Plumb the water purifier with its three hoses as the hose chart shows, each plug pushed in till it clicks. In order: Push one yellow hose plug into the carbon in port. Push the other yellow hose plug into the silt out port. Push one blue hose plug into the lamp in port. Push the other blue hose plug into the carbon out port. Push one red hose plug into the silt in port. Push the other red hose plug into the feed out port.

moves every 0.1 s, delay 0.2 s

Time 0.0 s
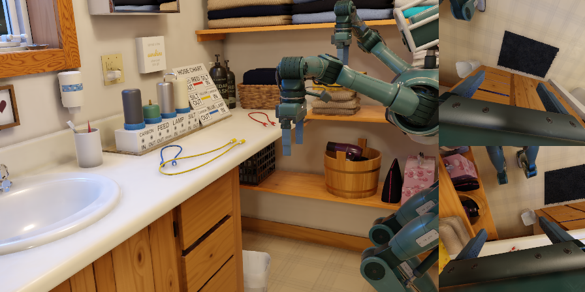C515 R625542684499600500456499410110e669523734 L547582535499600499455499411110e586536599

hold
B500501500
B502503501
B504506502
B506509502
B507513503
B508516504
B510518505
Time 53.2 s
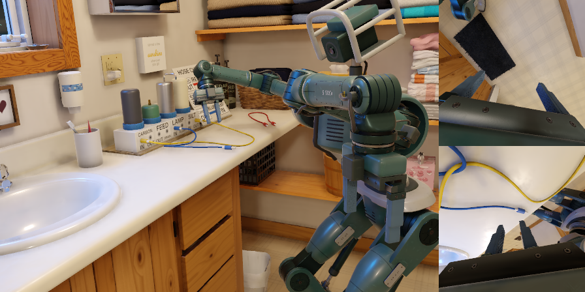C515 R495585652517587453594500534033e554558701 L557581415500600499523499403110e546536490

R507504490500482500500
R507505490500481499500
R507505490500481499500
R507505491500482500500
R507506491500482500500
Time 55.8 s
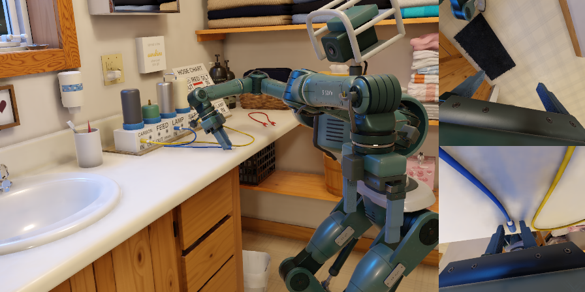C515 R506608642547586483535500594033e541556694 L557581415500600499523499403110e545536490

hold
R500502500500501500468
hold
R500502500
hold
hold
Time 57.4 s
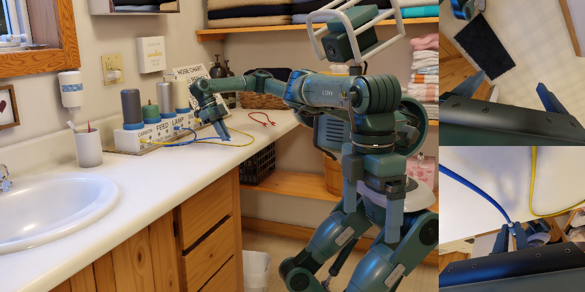C515 R505599641540587470560500580015e546556697 L557581415500600499523499403110e546536490

R491489500499518500500
R491490500500518500500
R489491500500519500500
R488492500500519500500e505498502
R487493500500518500500
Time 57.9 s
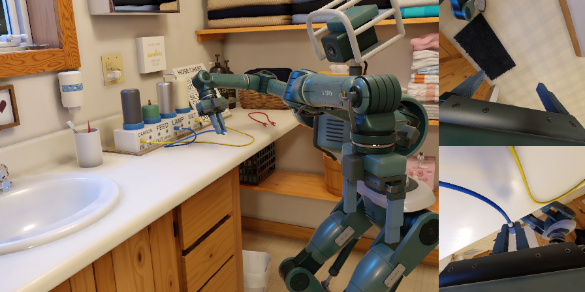C515 R500592641528586458583500555015e550558699 L557582415500600499523499403110e546536490

R487494500500518500500
R487496500500518500500
R486496500500518500500
R486496500500518501500
R486497500500518501500
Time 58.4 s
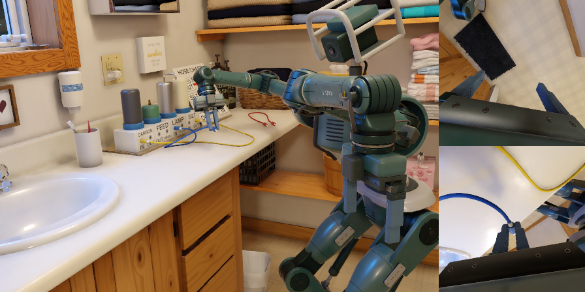C515 R493589641512586451597500523015e552558701 L557582415500600499523499403110e545536490

R486498500500519500500
R486498501500519500500
R486499501500518500500
R486499501500518500500
R486500501500518500500
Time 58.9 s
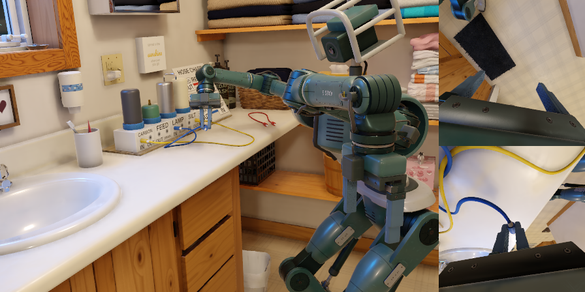C515 R486588641494586450599500488015e554559701 L557582415500600499523499403110e546536490

R486500501500518501500
R485500501500519501500
R486501501500518500500
R486501501500518500500
R486501501501518500500
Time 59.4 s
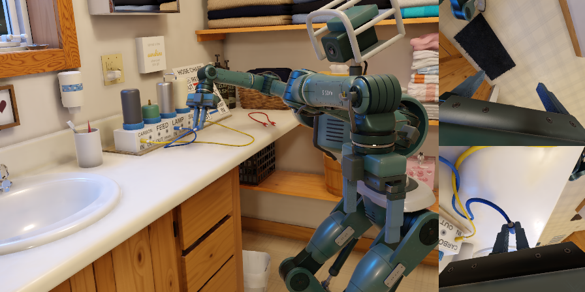C515 R478588642477586455589500455015e554559702 L557581415500600499523499403110e545536490

R486502501501518500500e498492498
R486502501500518500500
R486501502500518501500
R486503502500518500500
R486503502500519500500
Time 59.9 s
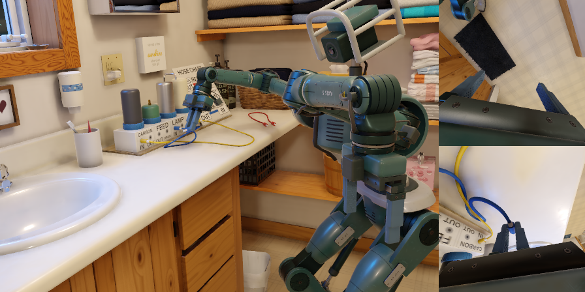C515 R470588642464586465569500428015e552557700 L557582415500600499523499403110e546536490

R486503502500519500500
R486503502500518500500
R486504502500518500500
R487504502500518500500
R487504503500518501500
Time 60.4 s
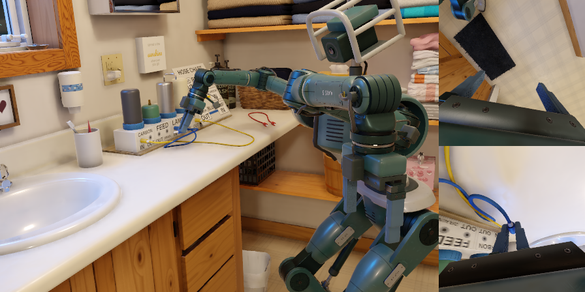C515 R462590643454587480540500408015e548553698 L557581415500600499523499403110e546536490

R487504503500518501500
R487505503500518500500
R487505503500519500500
R487505503500519500500
R487505504500518500500
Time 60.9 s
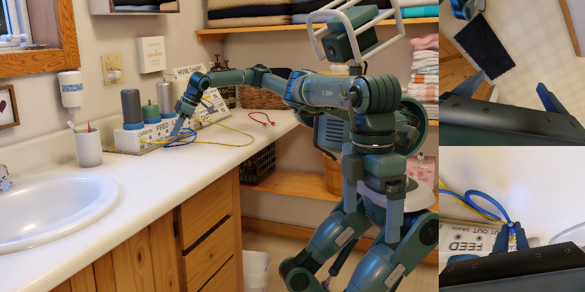C515 R455593645450586496507500400015e542549693 L557582415500600499523499403110e546536490

R487505504500518500500
R488505504501518500500
R488505504501518501500
R488505505500518501500
R488505506500517500500
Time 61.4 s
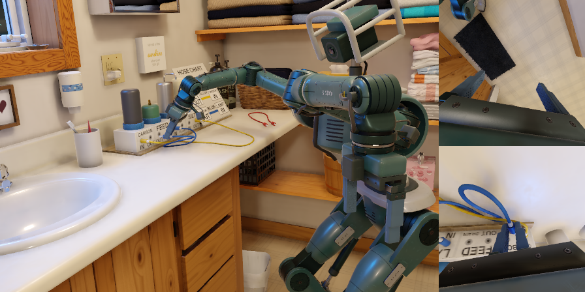C515 R448595647452587514472500404015e534545686 L557582415500600499523499403110e546536490

R486505508500514500500
R485504508500509500500
R489502506500504500500
R495501503
R498500501
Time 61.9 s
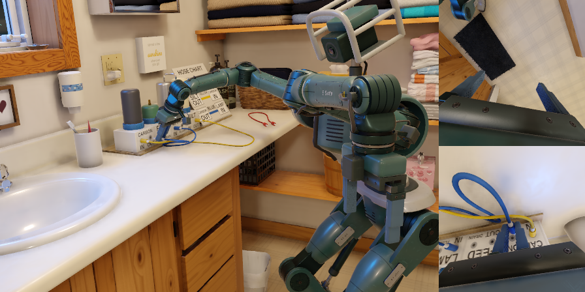C515 R441598650457587526449500414015e527544678 L557582415500600499523499403110e546536490

hold
hold
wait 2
R499499506
R498499511
R496499511
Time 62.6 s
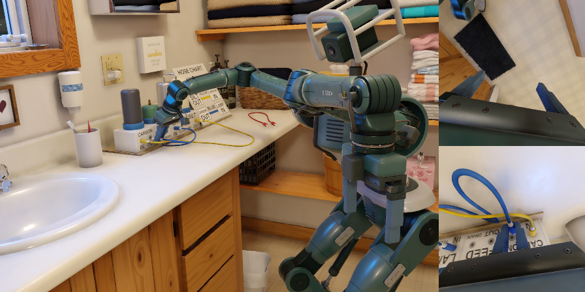C515 R440598651457586526449500414015e526545677 L557582415500600499523499403110e546536490

R494500507
R492500505
R491500506
R493500504
hold
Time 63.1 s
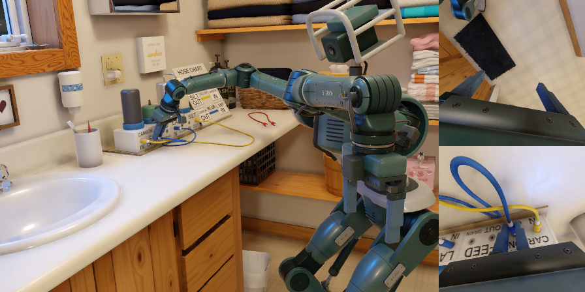C515 R437598655457587526449500414015e526546678 L557582415500600499523499403110e546536490

hold
hold
R496500503
R492500505
R490500506
R488500507
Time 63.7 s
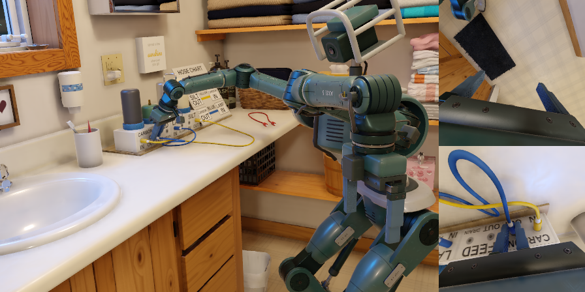C515 R436598656457587526449500414015e525546677 L557582415500600499523499403110e546536490

R488500508
R490500507
hold
hold
R494500504
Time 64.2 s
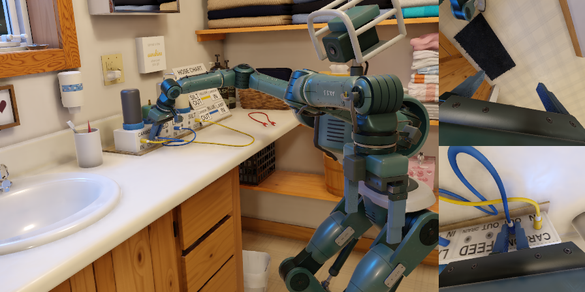C515 R434598657459588525449501414015e524546675 L557582415499600499523499403110e546536490

R499500501e504496503
R501500500
R502500499
hold
hold
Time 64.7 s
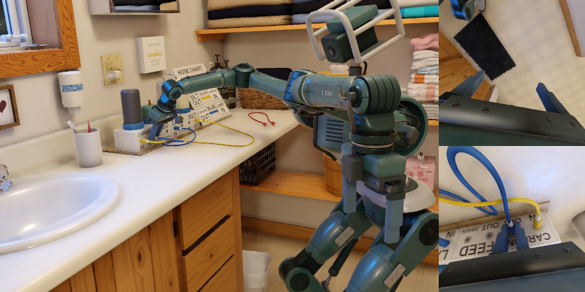C515 R434598657457587526449500414015e525545676 L557582416500600499523499403110e545536490

R502499499500500500518
hold
hold
hold
R501499499
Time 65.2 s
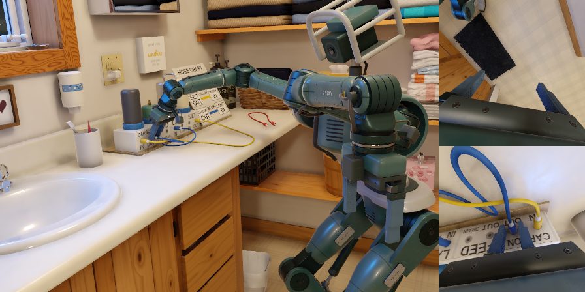C515 R435597657456586526449500414031e525545676 L557581415500600499523499403110e546536490

R507488498
R515477496
R523475499500495500500
R528480504500489500500
R528486509500485499500
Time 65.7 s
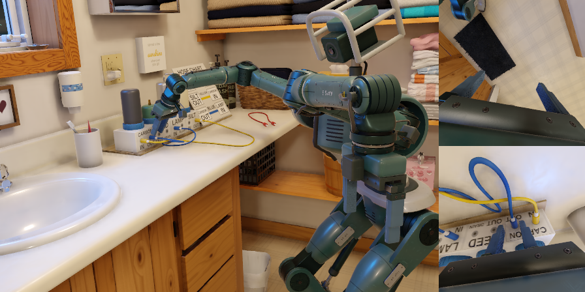C515 R440591655456586525450500414033e528544678 L557582415500600499523499403110e546536490

R527489512500482499500
R526492514500481500500
R526494515500481500500
R525495516500481499500
R525496517500481499500
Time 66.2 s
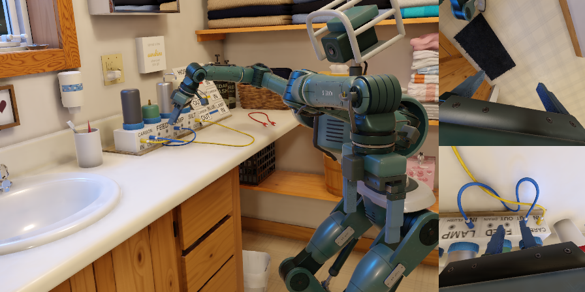C515 R454584662450586511479500402033e543549693 L557582415500600499523499403110e546536490

R525497517500481499500
R525498517500481500500
R524498517500482500500
R524498518500482499500
R525499518500481499500
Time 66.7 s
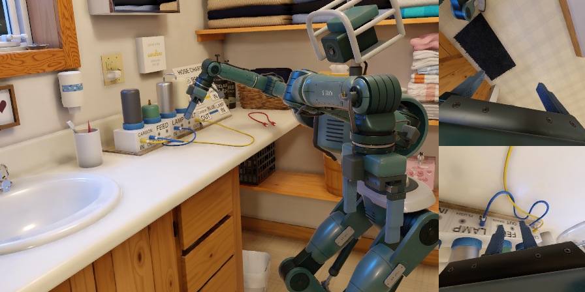C515 R468583671450586493514500401033e558562703 L557582415500600499523499403110e546536490

R524499518500481500500
R524499518500481500500e512520501
R525500518500481499500e511517501
R524500517500481499500e508515500
R524501517501481499500e508512500
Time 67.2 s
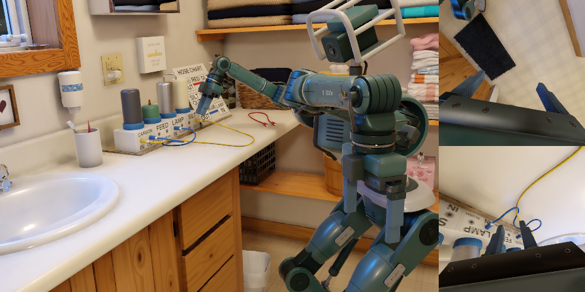C515 R481582681456586475548500412033e568573706 L557581415500600499523499403110e546536490

R524500517501481500500e508508500
R525501518500481500500e510503501
R524501518500481500500e508501501
R524501518500481499500
R525500517500481499500
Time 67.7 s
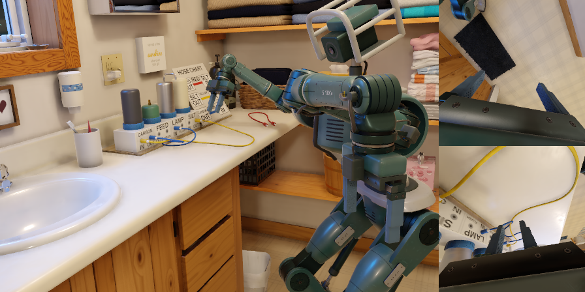C515 R495582690467586461576500435033e573579706 L557582415500600499523499403110e546536490

R525501517501481499500e507496501
R522502515501484500500e511488503
R518502513500486500500e514484503
R518501512500486499500e513480503
R518501512500486499500e513477503
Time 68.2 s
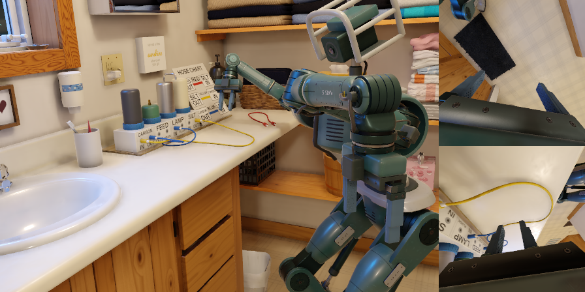C515 R507583699481586453593500464033e577577707 L557581415500600499523499403110e546536490

R518502512500486500500e514476501 Le500500500
R519502513500485500500e513475500 Le500500499
R522502514500484500500e514472498
R524503515500483499500e511469497
R525503516500482499500e510468495
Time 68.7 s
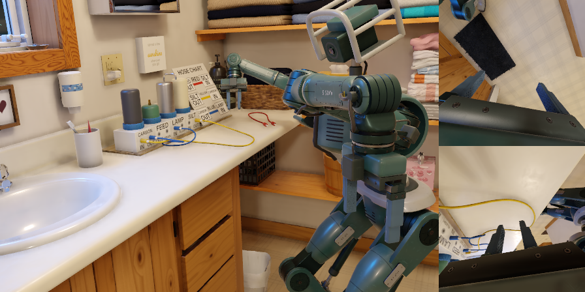C515 R517583706495586450600500491033e584565708 L557581415500600499523499403110e546536490

R527503518500483500500e508471495
R533504521501487500500e514476494
R540505523500492500500e520477492
R544506525500496500500e521475490
R546507527e519478490
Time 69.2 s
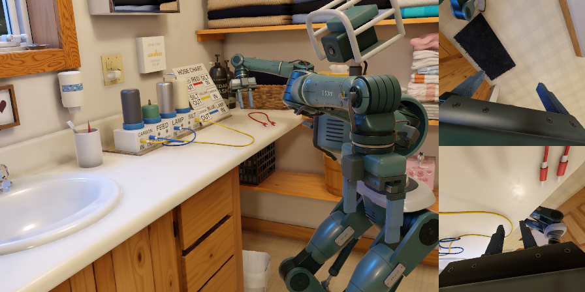C515 R533585716509586451598500519033e590549706 L557582415500600499523499403110e545536490

R546509526e518488492
R543512523
R534516517
R523516511
R512510506
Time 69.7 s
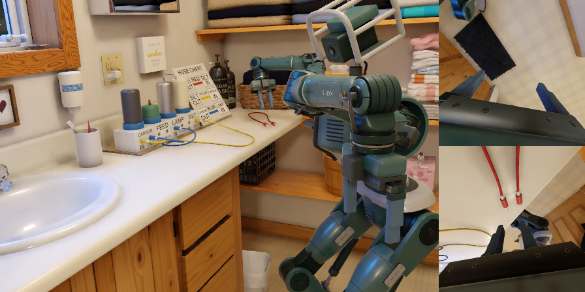C515 R557590730510586451598501521033e601541701 L557582415500600499523499403110e545536490

R505503502
hold
hold
hold
hold
hold
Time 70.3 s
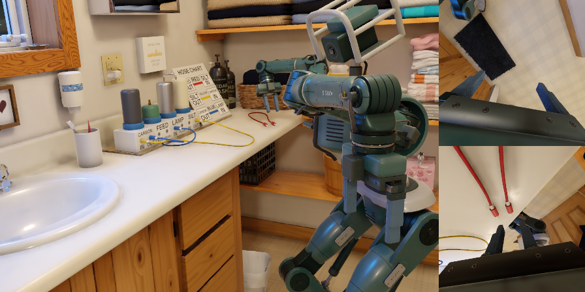C515 R561594732510586451598500521033e603543701 L557582415500600499523499403110e546536490

R499514500
R499527501
R500529501
R501524500
R500518500
R500514500
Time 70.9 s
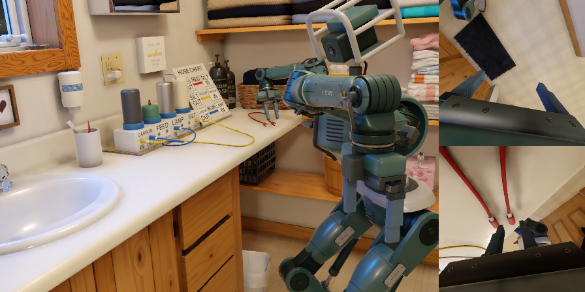C515 R561604732510586451598500521033e603546702 L557581416500600499523499403110e545536490

R500508500
hold
hold
hold
R500501500501500500468
hold
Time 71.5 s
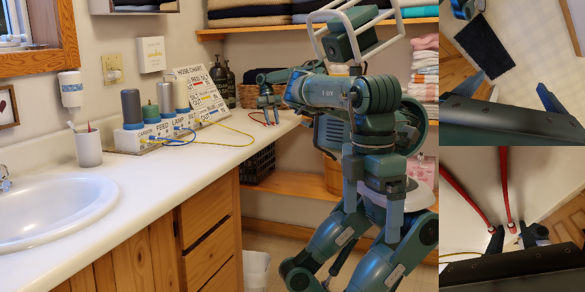C515 R561608732510586451598500521032e603549703 L557582415500600499523499403110e545536490

hold
hold
hold
hold
R501494497500501499500e501493498
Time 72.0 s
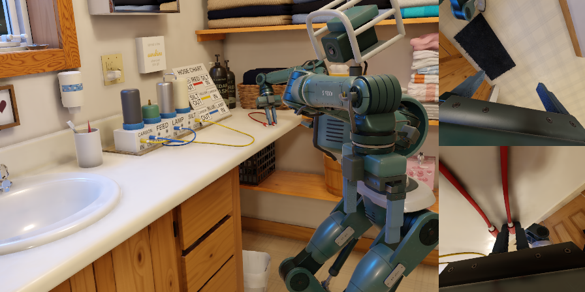C515 R561608732510587451598501521015e604548703 L557582415500600499523499403110e545536490

R503482490500504499500
R503472480500508500500
R503468470499514501500
R502468463499517501500
R500469460499518500500e531478474
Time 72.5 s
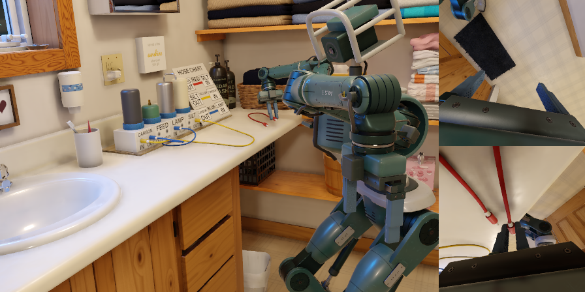C515 R562600726506587451599500512015e608544700 L557581415500600499523499403110e545536490

R496471460499518500500e527481475
R493474462499517500500e530510485
R492476463499516501500e531544497
R490476463499517501500e523555503
R487474460500518500500e513543503
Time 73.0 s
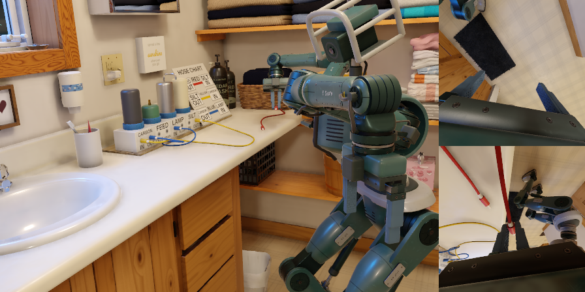C515 R561585705490587451598500480015e626538689 L557582415500600499523499403110e545536490

R484474457500519500500e505526502
R481475457499519500500e501513502
R478476459498518501500e495509506
R474477460499518501500e486509513
R470479462499519500500e475507520
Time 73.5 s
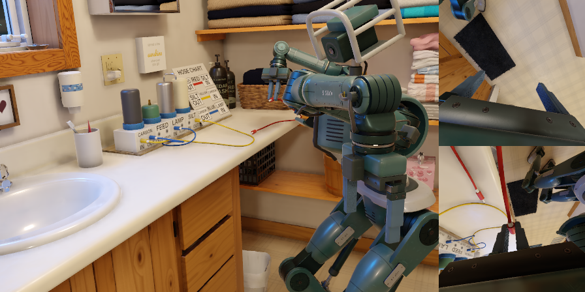C515 R553571683474587458585500448015e633556689 L557581415500600499523499403110e545536490

R466480463499519500500e466500523
R463483467499518501500e466487518
R459486471499518501500
R455490476499519501500
R452495484499519501500
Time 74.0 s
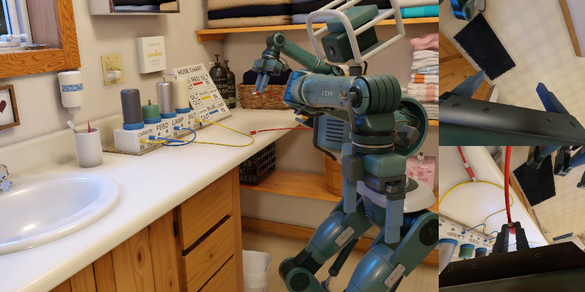C515 R538562665462587468565500424015e619556698 L557582416500600499523499403110e545536490

R450502494499518501500
R449508503500518501500
R452514513500519501500
R455519521500519501500e477482498
R460522528500519501500
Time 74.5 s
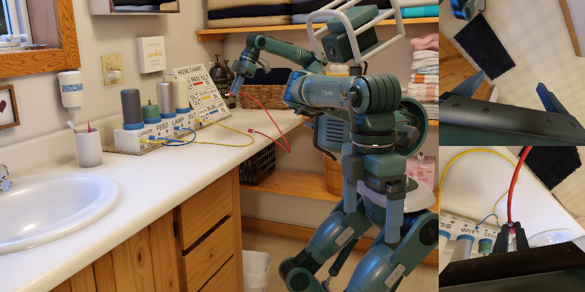C515 R510561659453587484532500405015e601539700 L557581415500600499523499403110e545536490

R466525532500519501500
R471527535501519501500
R473528538501519500500
R477528539501519500500
R480529541501519500500
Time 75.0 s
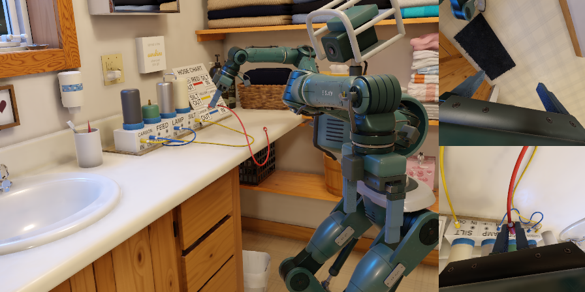C515 R491574674449586501497500400015e590533700 L557582415500600499523499403110e545536490

R482529543501519501500
R484529542500519500500e483501500
R486529542500519500500e481504501
R487526540501517500500e482509503
R488520534501512500500e484510503
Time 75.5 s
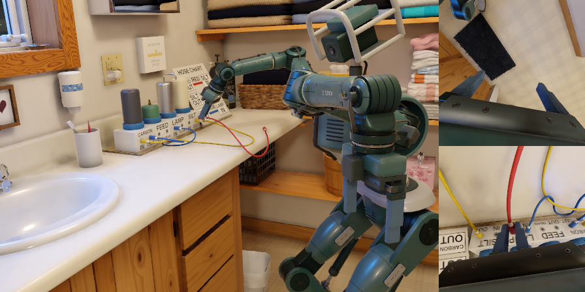C515 R481590695453587518463499407015e580533700 L557582415500600499523499403110e545536490

R490514526501507500500
R494508516501504500500
R497504507
hold
hold
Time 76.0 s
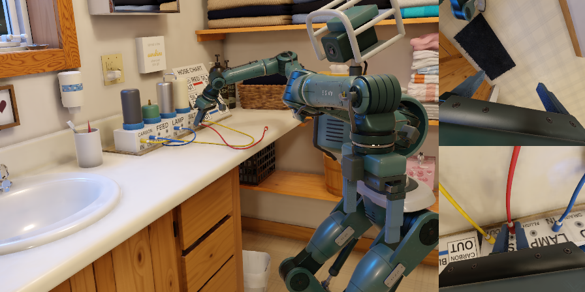C515 R475598709457586526448500415015e573538701 L557581415500600499523499403110e545536490

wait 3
R500499505
R499499509
R497500509
R494500507
R492500505
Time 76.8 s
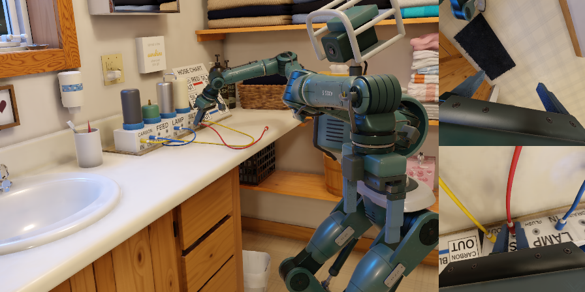C515 R475598711457586526448500415015e573539702 L557582415500600499523499403110e545536490

R491500506
R494500504
hold
hold
R495499504
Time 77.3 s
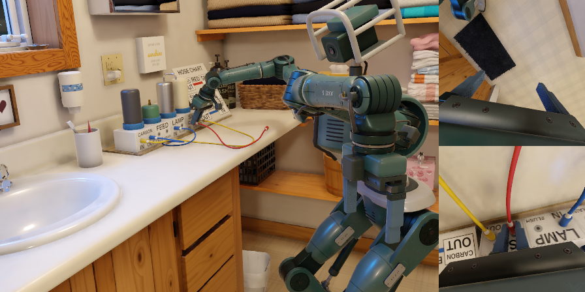C515 R472598713457587526448500414015e569542702 L557582415500600499523499403110e545536490

R491499506
R490500507
R490500508
R489500508
R491500506
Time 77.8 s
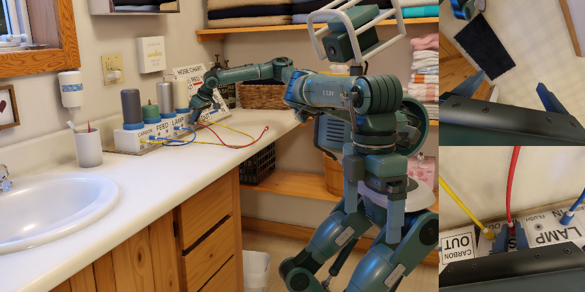C515 R470598714458587526448500414015e568544702 L557582415500600499523499403110e545536490

hold
hold
R495500504
R499500502
R501500501
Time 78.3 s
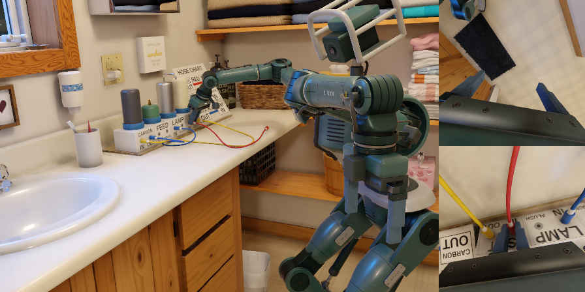C515 R469598715459587525448500415015e566545703 L557582415500600499523499403110e545536490

R501500500
hold
hold
R501499500500500500518
hold
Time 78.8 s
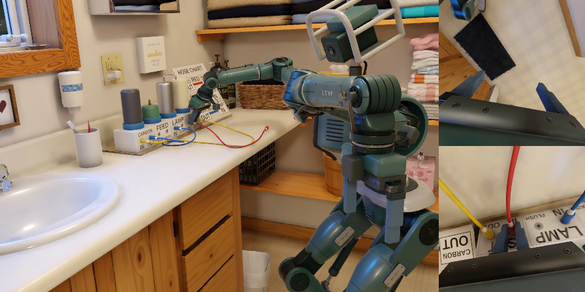C515 R469598715457586526448500414015e568544703 L557582415500600499523499403110e545536490

hold
hold
R503495498
R509484495
R518477492500502500500
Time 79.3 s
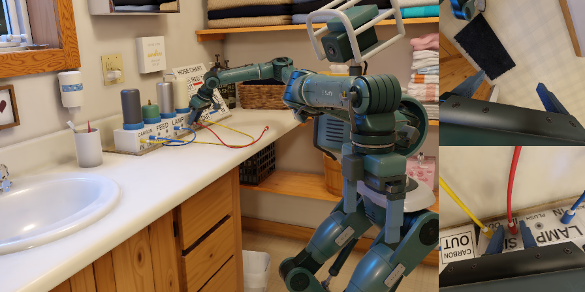C515 R470597715457586526448500415033e568544703 L557582415500600499523499403110e545536490

R526477490500506500500
R531482491500510500500
R532487493500514500500
R532490494500517499500
R533492495500518499500
